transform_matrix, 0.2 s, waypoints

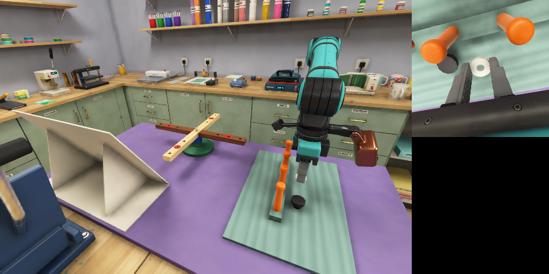R 779 83 76, 0 0 -100, -99 -15 0, 26. Camera 1284 119 440, -72 -51 -47, -56 83 -5
matrix: 0.146 -0.989 0.001 0.779 -0.989 -0.146 -0.003 0.083 0.003 -0.001 -1.000 0.076; gripper: 0.026

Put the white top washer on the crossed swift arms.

matrix: 0.124 -0.992 0.000 0.779 -0.992 -0.124 -0.003 0.082 0.003 0.001 -1.000 0.115; gripper: 0.017
